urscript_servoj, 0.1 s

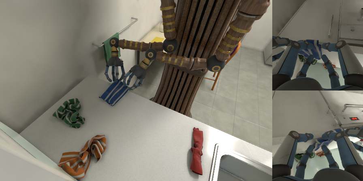R joints 84 -23 -22 114 31 -98 -119, 412 -363 942, 51 38 -77, 35 73 59, 48, tips 0 -34 179, 34 0 178, 0 34 179, -34 0 179. L joints -26 -4 -42 98 -32 -68 29, 394 -232 942, 59 -23 -77, -53 60 -59, 48, tips 0 34 179, 34 0 178, 0 -34 179, -34 0 179. Torso joints 637. Camera 936 250 1701, -53 -40 -75, -61 79 0
servoj([1.4620, -0.4041, -0.3803, 1.9846, 0.5338, -1.7156, -2.0772]) # right
rq_move(192) # right
set_thumb([0.000, -0.034, 0.179]) # right
set_index([0.034, 0.000, 0.178]) # right
set_middle([0.000, 0.034, 0.179]) # right
set_ring([-0.034, 0.000, 0.179]) # right
servoj([-0.4484, -0.0751, -0.7284, 1.7138, -0.5654, -1.1863, 0.5024]) # left
rq_move(192) # left
set_thumb([0.000, 0.034, 0.179]) # left
set_index([0.034, 0.000, 0.178]) # left
set_middle([0.000, -0.034, 0.179]) # left
set_ring([-0.034, 0.000, 0.179]) # left
set_torso([0.637])

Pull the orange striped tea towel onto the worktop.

servoj([1.4624, -0.4019, -0.3760, 1.9867, 0.5358, -1.7210, -2.0783]) # right
set_index([0.035, 0.000, 0.179]) # right
set_middle([0.000, 0.034, 0.178]) # right
set_ring([-0.034, 0.000, 0.178]) # right
servoj([-0.4457, -0.0854, -0.7233, 1.7269, -0.5670, -1.1861, 0.4913]) # left
set_index([0.034, -0.001, 0.178]) # left
